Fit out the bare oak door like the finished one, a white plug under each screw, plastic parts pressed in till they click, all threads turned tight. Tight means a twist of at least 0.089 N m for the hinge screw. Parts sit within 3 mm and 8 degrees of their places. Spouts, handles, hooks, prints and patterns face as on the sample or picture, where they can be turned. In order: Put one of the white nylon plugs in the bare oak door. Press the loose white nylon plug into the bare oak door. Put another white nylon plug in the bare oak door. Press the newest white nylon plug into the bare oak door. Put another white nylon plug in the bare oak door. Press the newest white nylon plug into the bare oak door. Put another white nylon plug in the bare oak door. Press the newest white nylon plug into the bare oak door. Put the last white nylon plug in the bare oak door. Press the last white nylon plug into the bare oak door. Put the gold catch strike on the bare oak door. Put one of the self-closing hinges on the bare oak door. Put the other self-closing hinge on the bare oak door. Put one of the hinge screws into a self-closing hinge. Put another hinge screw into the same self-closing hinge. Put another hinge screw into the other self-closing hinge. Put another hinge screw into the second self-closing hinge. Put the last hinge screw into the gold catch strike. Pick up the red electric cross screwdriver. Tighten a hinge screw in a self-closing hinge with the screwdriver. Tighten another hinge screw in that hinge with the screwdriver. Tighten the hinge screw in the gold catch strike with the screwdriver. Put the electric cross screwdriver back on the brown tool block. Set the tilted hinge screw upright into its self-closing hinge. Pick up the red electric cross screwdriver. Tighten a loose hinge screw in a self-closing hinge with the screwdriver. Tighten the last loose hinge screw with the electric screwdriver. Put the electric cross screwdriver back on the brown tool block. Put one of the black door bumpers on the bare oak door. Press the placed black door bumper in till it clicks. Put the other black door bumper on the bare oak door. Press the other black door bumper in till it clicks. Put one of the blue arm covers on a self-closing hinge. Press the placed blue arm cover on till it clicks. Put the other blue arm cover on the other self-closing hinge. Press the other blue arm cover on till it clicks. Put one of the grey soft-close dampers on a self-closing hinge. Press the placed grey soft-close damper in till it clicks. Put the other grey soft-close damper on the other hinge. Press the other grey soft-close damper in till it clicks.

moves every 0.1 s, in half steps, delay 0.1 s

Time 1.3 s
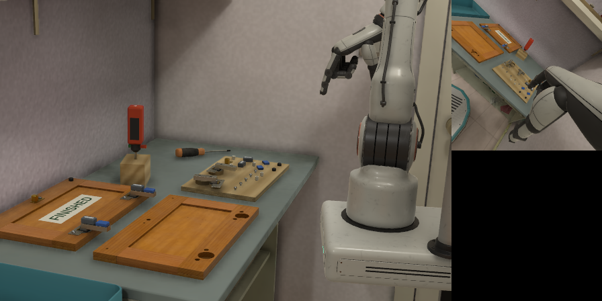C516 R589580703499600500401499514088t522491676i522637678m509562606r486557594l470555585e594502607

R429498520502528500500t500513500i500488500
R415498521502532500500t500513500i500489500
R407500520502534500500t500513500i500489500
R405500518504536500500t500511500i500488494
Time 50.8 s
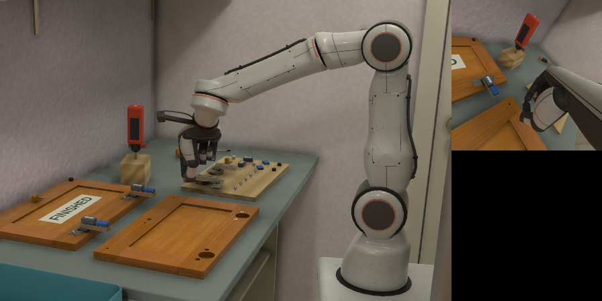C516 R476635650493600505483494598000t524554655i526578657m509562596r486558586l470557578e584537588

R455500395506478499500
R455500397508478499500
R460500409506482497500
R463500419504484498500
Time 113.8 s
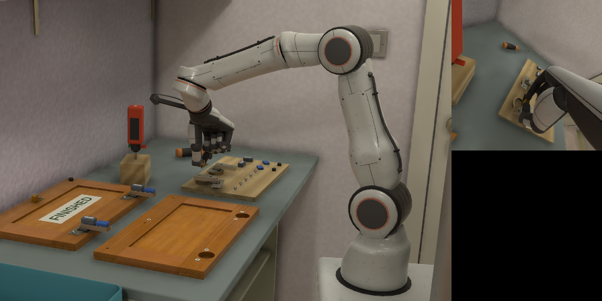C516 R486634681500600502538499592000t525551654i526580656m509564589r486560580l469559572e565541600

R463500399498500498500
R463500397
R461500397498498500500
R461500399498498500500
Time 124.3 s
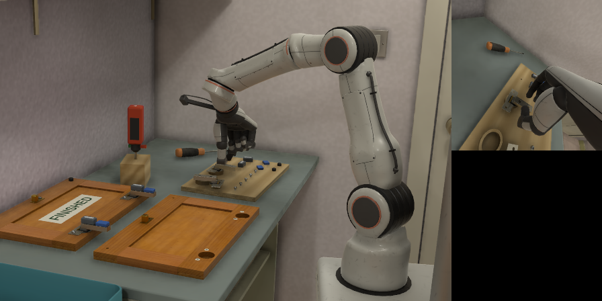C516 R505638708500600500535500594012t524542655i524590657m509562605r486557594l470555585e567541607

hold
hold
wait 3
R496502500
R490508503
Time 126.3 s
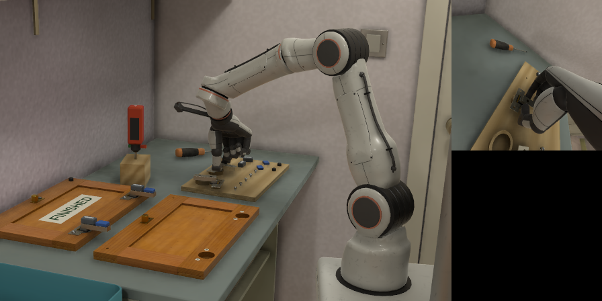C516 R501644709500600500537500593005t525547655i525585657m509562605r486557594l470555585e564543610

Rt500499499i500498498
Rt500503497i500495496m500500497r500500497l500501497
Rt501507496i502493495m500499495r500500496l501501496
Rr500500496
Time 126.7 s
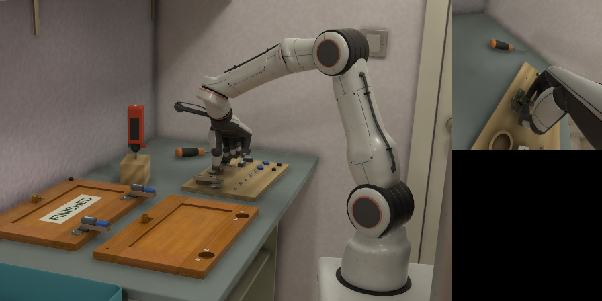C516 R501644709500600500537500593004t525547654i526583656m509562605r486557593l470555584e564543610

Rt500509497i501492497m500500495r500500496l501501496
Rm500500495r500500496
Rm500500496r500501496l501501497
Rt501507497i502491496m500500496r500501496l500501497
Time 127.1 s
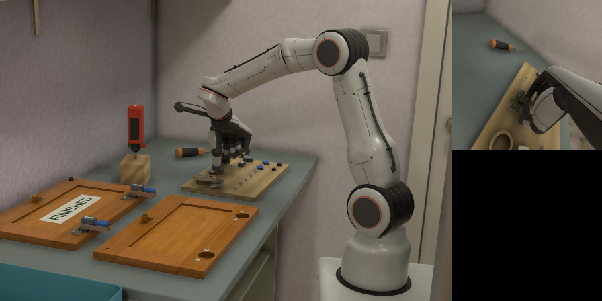C516 R501644709500600500537500593002t524549654i526582657m509561597r486557587l470557578e564543610

R502496498m500500496r500501496l500501497
R502494500m500500496r500501496l500501497
R502492500m500501497r500501496l500501497
R500490498
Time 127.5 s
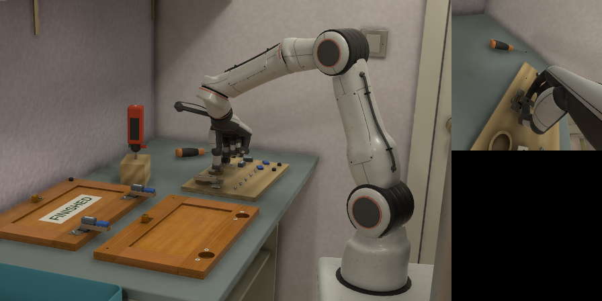C516 R501643709500600500537500593002t525548654i526582657m509561592r486558582l469558574e564543610

R500484498m500502498r499502498
R502482498
R502478498
R502474500
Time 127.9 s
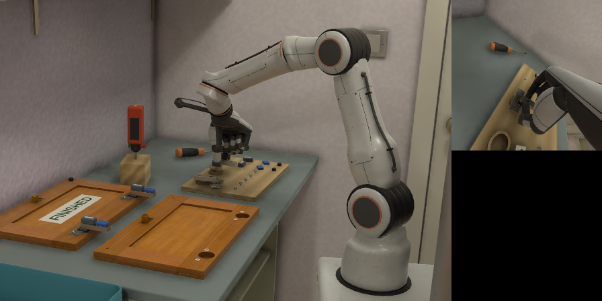C516 R501641709500600500537500593003t525548654i526582657m509563590r486560580l469559573e564543609

R501468494
R504464482
R509470461500500502500
R515486437
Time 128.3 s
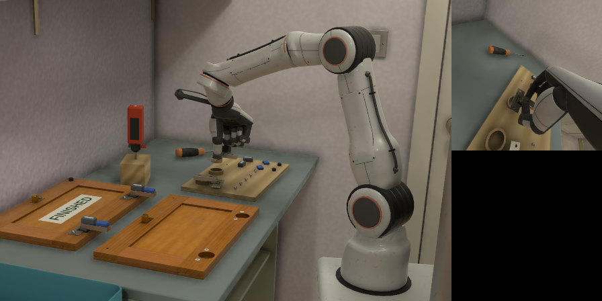C516 R502634706500600500537500593003t525548654i526582657m509563590r486560580l469559573e566542607

R517496414502500504500
R520500402
R523500396500500504500
R523500396500500504500
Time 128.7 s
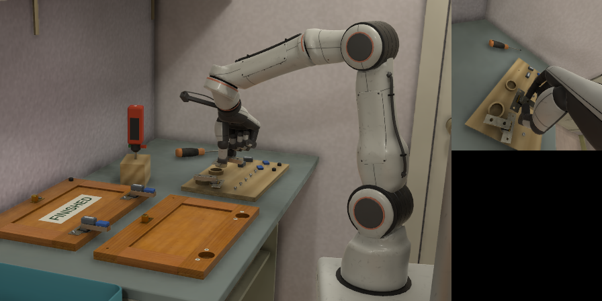C516 R506633688497600503537499593003t525548654i526582657m509563590r486560580l469559573e576538596

R521498396500500504500
R521500396500500502500
R521500396498500502500
R521500394498500502500
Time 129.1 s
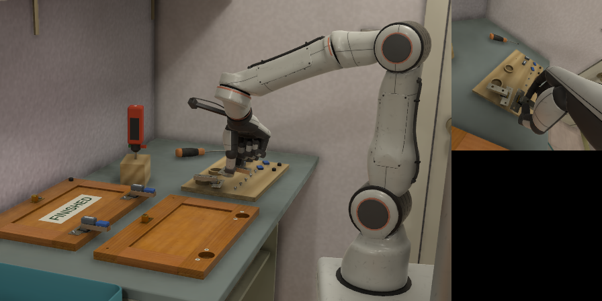C516 R510633666494600505537497593003t525548654i526582657m509563590r486560580l469559573e591537585

R521500394498500502500
R521500396498500504500
R521500396498500504500
R521500396498500502500
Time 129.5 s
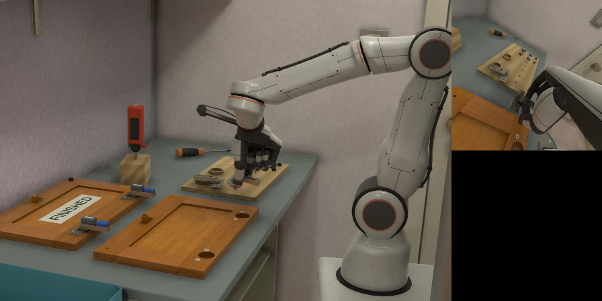C516 R514633646491599507537497593003t525548654i526582656m509563590r486560580l469559573e606539581

R520502400498500502500
R518502410
R514512429496498500500
R508528455
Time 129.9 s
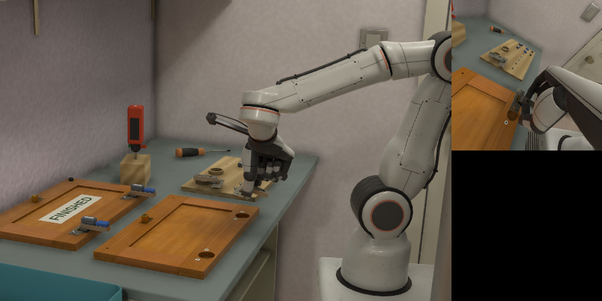C516 R519634625488599509537496593003t525548654i526582656m509563590r486560580l469559573e617541587

R504536478496500500500
R499534492
R500524498
R500510500
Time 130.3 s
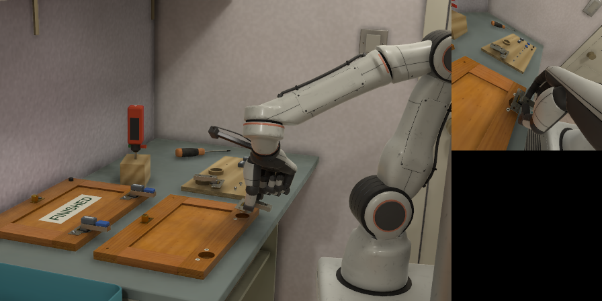C516 R520641619488599508537497593003t525548654i526582656m509563590r486560580l469559573e616541589

hold
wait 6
R500500502
hold
hold
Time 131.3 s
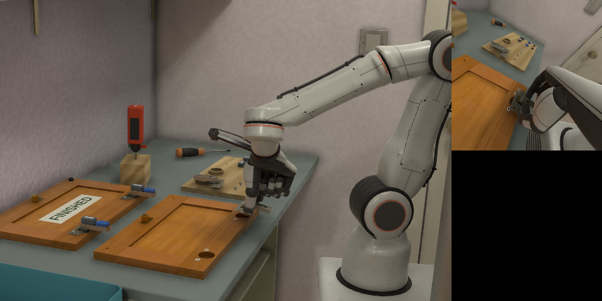C516 R520642619488599507537498593003t525548654i526582656m509563590r486560580l469559573e615541589

hold
R496502502
R492504505500502500500
R490506505
R492504505500502500500
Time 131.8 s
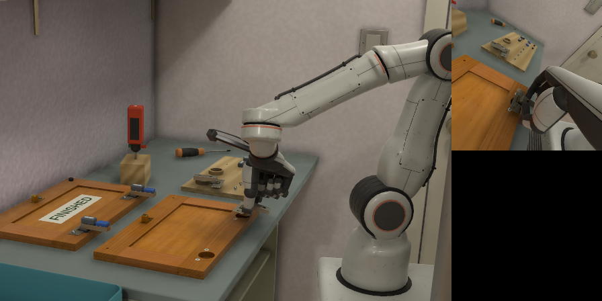C516 R519642619488599508537498593003t525548654i526582656m509563590r486560580l469559573e614540589

R496504502
R500504500
R502504500
R500504500
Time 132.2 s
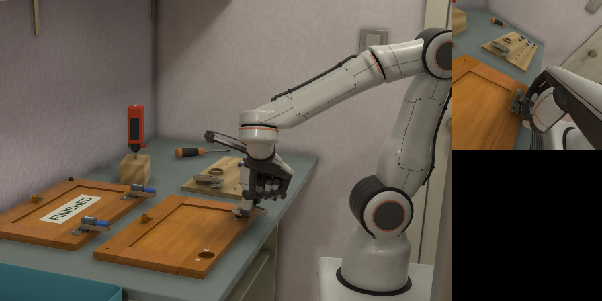C516 R518643620488599508538497592003t525548654i526582656m509563590r486560580l469559573e612540588

R502504500498500498500
R502502500498500496500
R500498502497500492500
R498498502495500488500
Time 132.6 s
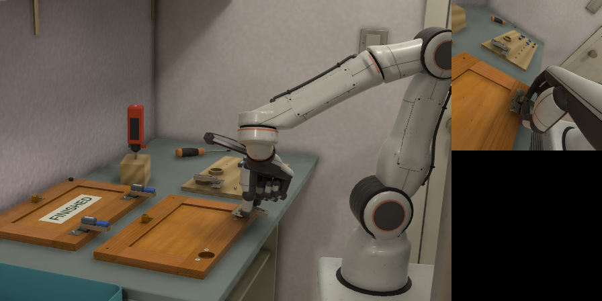C516 R519644620490599507538498592003t525548654i526582656m509563590r486560580l469559573e611540588

R496502502495500484500
R492502503495500484500
hold
hold
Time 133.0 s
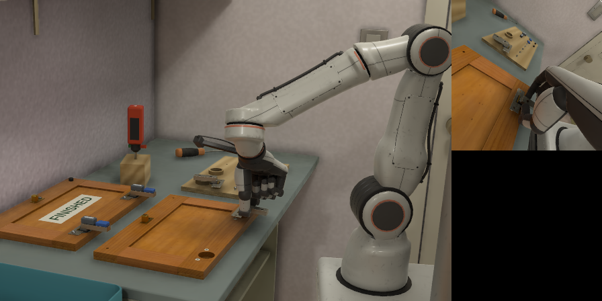C516 R518644620501600503538497592003t525548654i526582656m509563590r486560580l469559573e604538587

R502498500500500500500
Rt502508498m500501499r500501499
hold
hold
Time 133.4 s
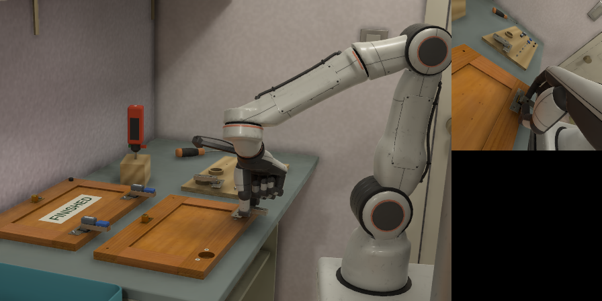C516 R518644620501600503538497592004t525548654i526582657m509564589r486560580l469559573e603538587

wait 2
R500502502
R498506502500498500500
R498508500
R500506500
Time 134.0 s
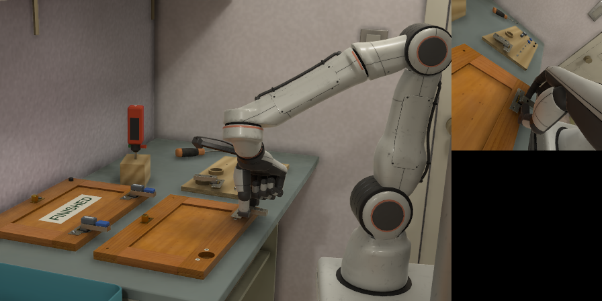C516 R518645620501600503537497593004t525548654i526582657m509564589r486561580l469559572e603538587

hold
hold
Rt501506498i501494497
Rt500502499i500498499
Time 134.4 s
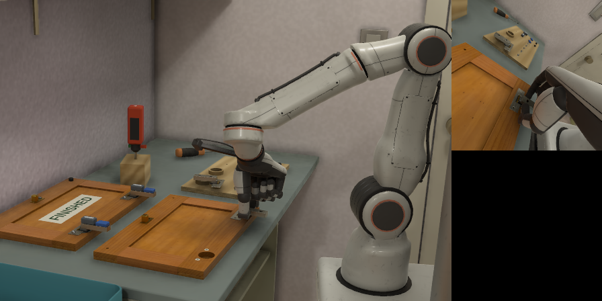C516 R518646620501600503537497593004t525548654i526582657m509564589r486561580l469559572e602538587

Rt500499500i500501500
Ri500501500
Rt500498500i500501500
Rt500497500i500502499
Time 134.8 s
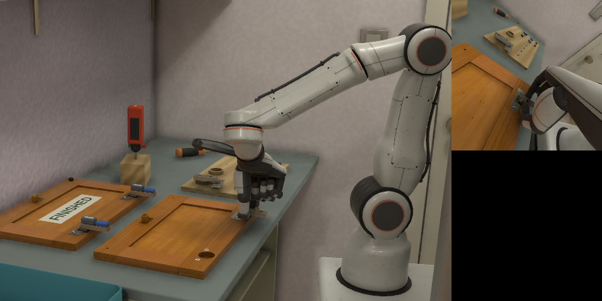C516 R518646620501600503537497593006t525547655i526584657m509564589r486561580l469559572e602538587

Rt500494500i499507499m500499503r500499502l500499502
Rm500499508r500496504l501498505
Rt499499500i499504500m500499508r500498508l500498504
Rm500500509r500499506l501498508
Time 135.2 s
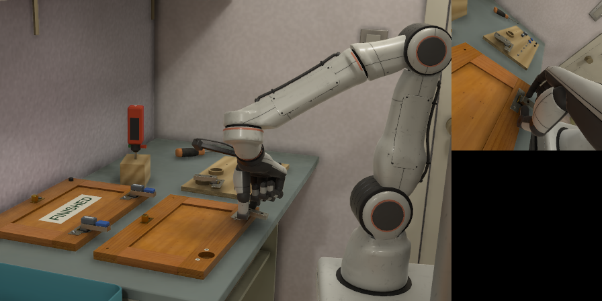C516 R518646620501600503537497593014t525541654i525591656m509563594r486558583l469557576e602538587

Rm500499508r500500504
Rm500500503r500500503l501499506
Rm500500503r500500503
Rm500500503r500500503
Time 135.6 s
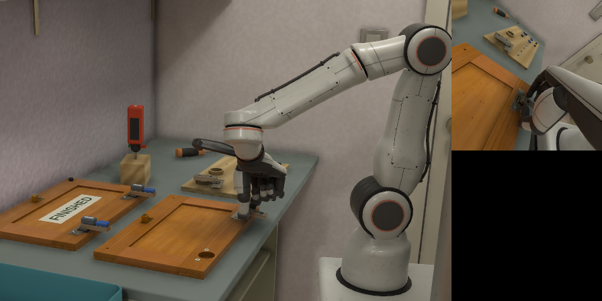C516 R518646620501600503537497593013t524543654i525591656m509562602r486558589l469556583e602538587

Rm500500503r500500503
R500498502m500500502r500500503
R500488502
R500474502
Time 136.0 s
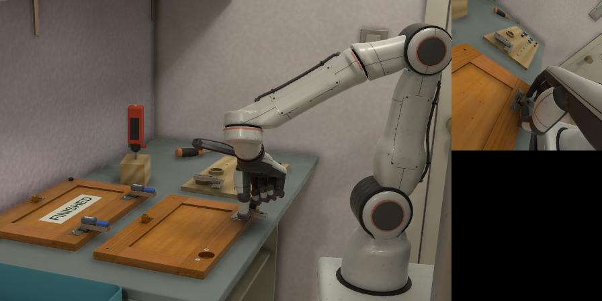C516 R518646620501600503537497593013t524543654i525591656m509562605r486557593l470555584e602538587

R499460506
R493456517
R485470541500498500500
R478486566500494500500
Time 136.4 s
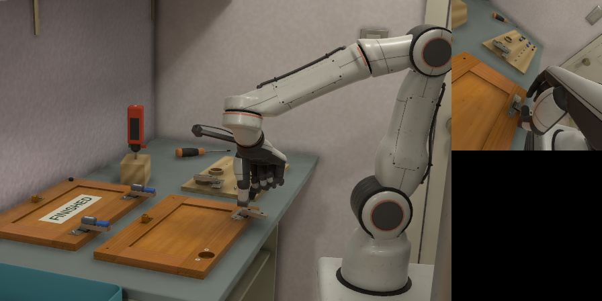C516 R517638622501600502537498593013t524543654i525591656m509562605r486557594l470555584e605538587

R473496585498492500500
R468498595500492500500
R466500601502492500500
R466500601502492502500
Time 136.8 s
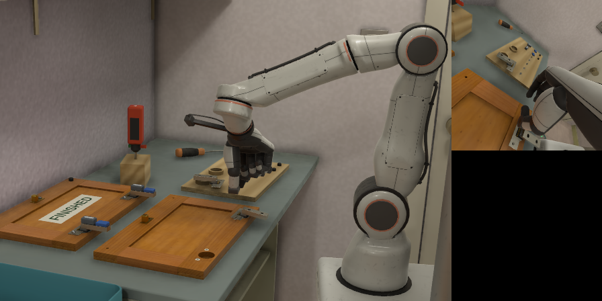C516 R512636638501600500532499595013t524543654i525591656m509562605r486557594l470555584e599537584

R466500599502492502500
R466498601502492502500
R466500601502492502500
R470500593502492502500
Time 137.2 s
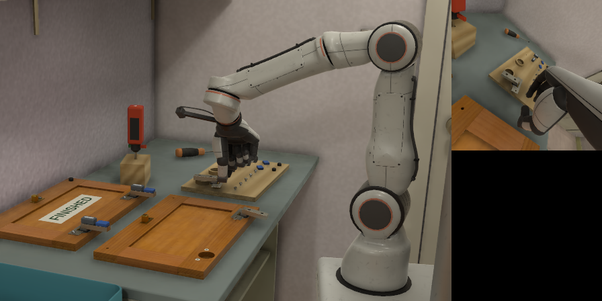C516 R503636662501600499526501597013t524543654i525591656m509562605r486557594l470555584e587537587

R474500576
R480502554504496504500
R489510531
R497514512
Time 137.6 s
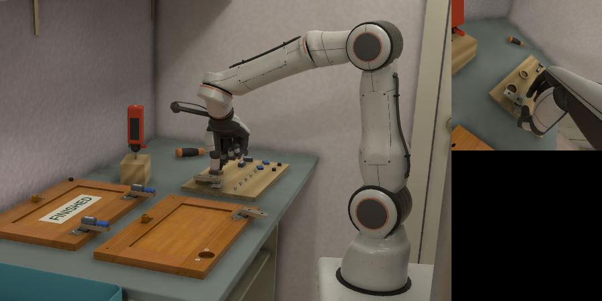C516 R498637677501600499522501598013t524543654i525591656m509562605r486557594l470555584e578537593

R500512502
hold
R500500498500500500500
R500498498
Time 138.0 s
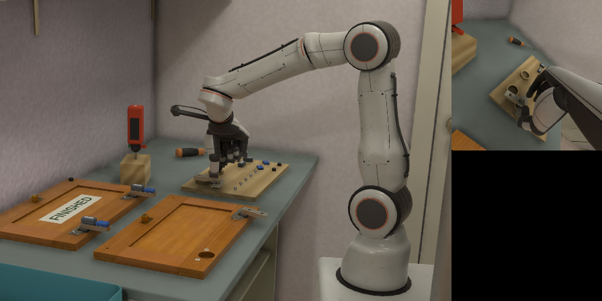C516 R498639678500600500522500598013t524543654i525591656m509562605r486557594l470555584e577538594

hold
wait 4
R496502500
R490508503
R486514505
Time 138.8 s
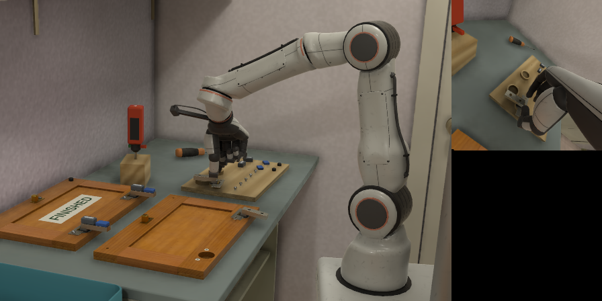C516 R497639678500600500522500598013t524543654i525591656m509562605r486557594l470555584e576538594

R486520503
R490518503
R494516501
hold
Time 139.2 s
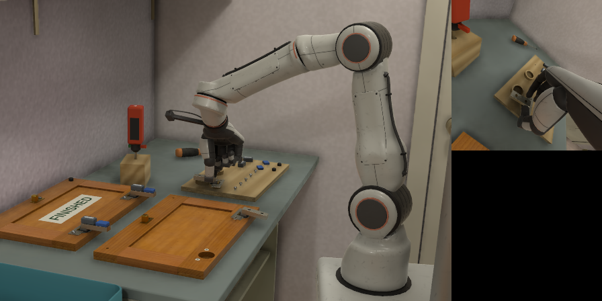C516 R495642678500600500522500598013t524543654i525591656m509562605r486557594l470555584e573538596

hold
R502498500
hold
hold
hold
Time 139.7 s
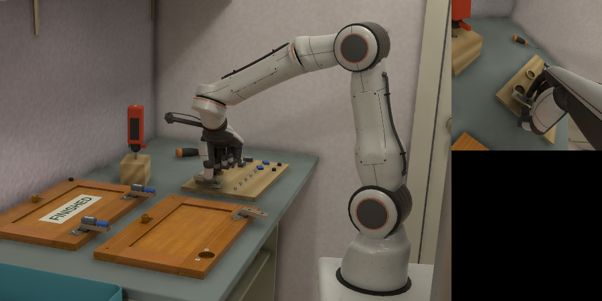C516 R494644679500600500522500598013t524543654i525591656m509562605r486557594l470555584e572539596

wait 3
Rt500505500i500495500
hold
Ri500495500
Rt500502500i501495500
R502498500t500502500i501495500
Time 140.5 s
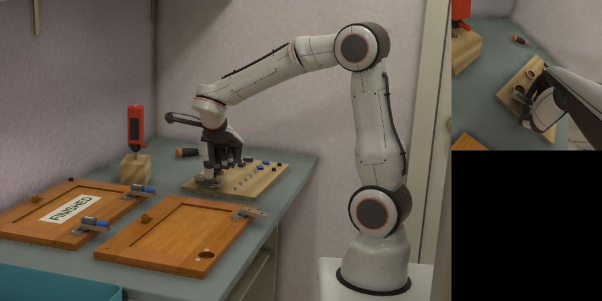C516 R494644679500600500522500598006t524547655i525586657m509562605r486557594l470555584e572539596

Rt500502500i500499500
Rt500501499i500498498m500500499r500500499
Rt501504497i501494496m500500495r500500496l501501497
Rt501507496i501491495l501501496
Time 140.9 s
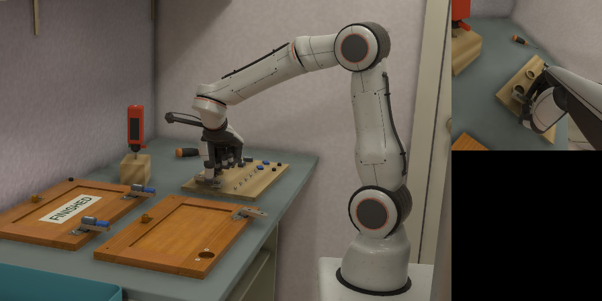C516 R494644679500600500522500598004t524548655i525584657m509562605r486557593l470555584e572538596

Ri501493497m500500495r500500496
Rt501508497i502492497m500500496r500500496l501501496
Ri501492497m500500496r500500496
Rm500500496r500501496l500501497
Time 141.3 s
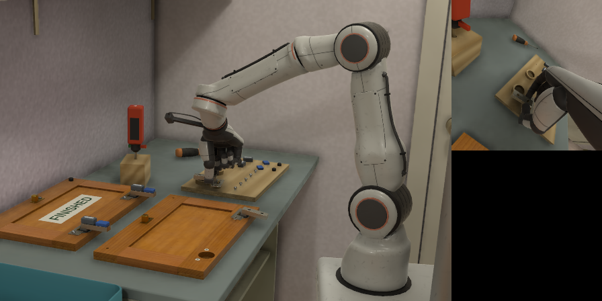C516 R494644679500600500522500598003t525549654i526583656m509562598r486557588l470557579e572538596

Rm500500496r500501496l500501497
Rm500500496r500501496l500501497
Rm500500496r499501496l500501497
R502496498
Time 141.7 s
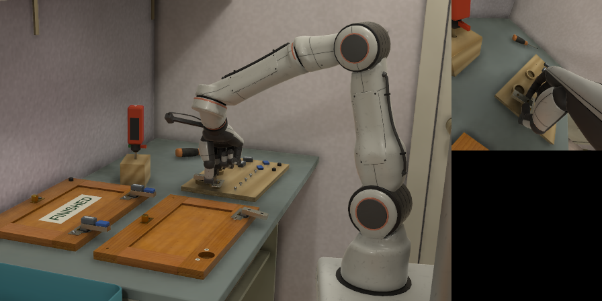C516 R494644679500600500522500598003t525549654i526583656m509562593r486558583l470558575e572538596

R502492498m500501497r499502498l500501498
R502488500
R500486500
R500482500m500501499r500501499
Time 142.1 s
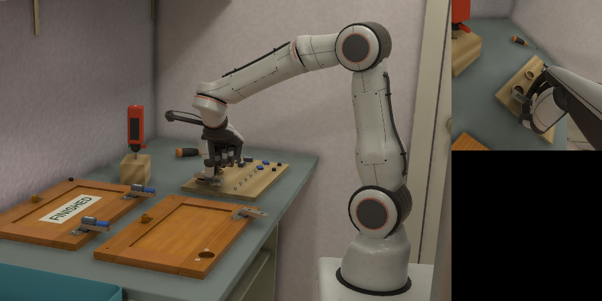C516 R494642679500600500522500598003t525549654i526583656m509563589r485560580l469559573e573538596

R500482498500498500500
R502486496
R501492488500492500500
R500496478500484502500
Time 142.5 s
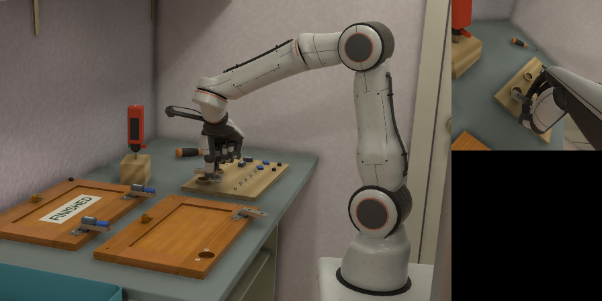C516 R494640678500600500520500598004t525549654i526583656m509564589r486561580l469559572e574538595

R501496466500474502500
R502498456500468502500
R502498450502464502500
R502498450502464504500
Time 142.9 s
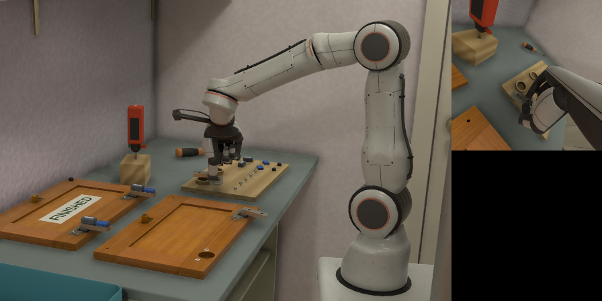C516 R494639670499600500500500600004t525549654i526583656m509564589r486561580l469559572e581537590

R502498450500462504500
R502498448498462502500
R502498448500464502500
R500498450500464504500
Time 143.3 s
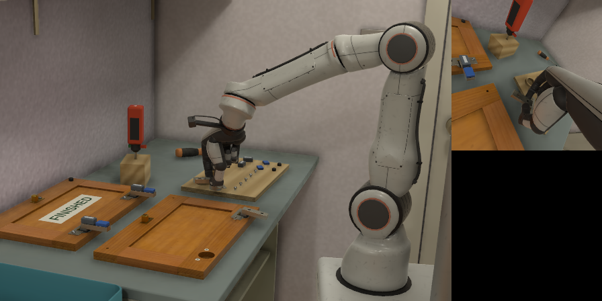C516 R494639659498600501472498596004t525549654i526583656m509564589r486561580l469559572e593537584

R500500450500464504500
R500498450500464502500
R502498450500462502500
R500498450500462502500
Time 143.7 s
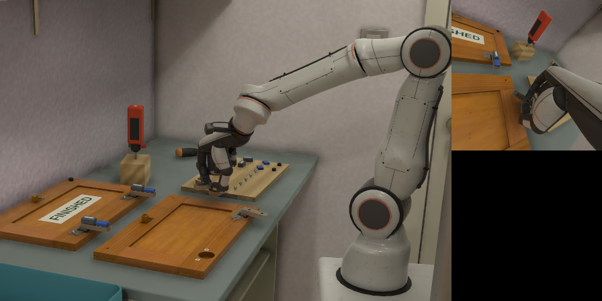C516 R494640648496600502447496585004t525549654i526583656m509564589r486561580l469559572e603538579

R500500450500464504500
R500500450500464504500
R500498450500462502500
R500498450500462502500
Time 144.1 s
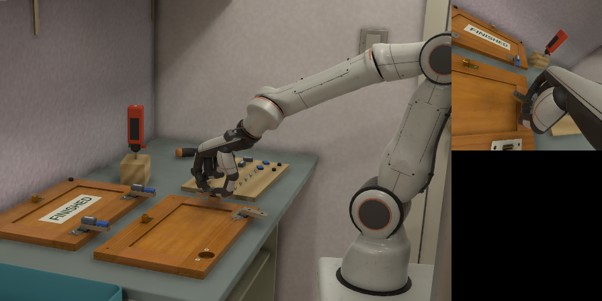C516 R494640637494600503426493567004t525549654i526583656m509564589r486561580l469559572e611541575

R500500450500464502500
R498498456500468502500
R498498474498482502500
hold
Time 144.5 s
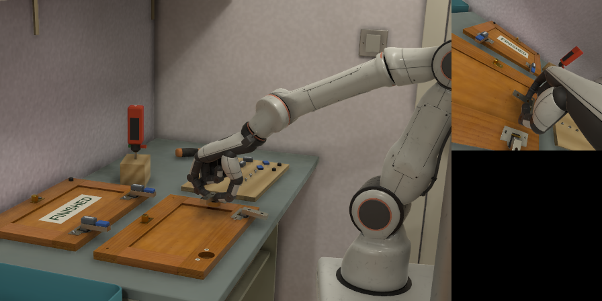C516 R494640628492600503412492546004t525549654i526583656m509564589r486561580l469559572e617543572

hold
hold
R500500500
R498500500
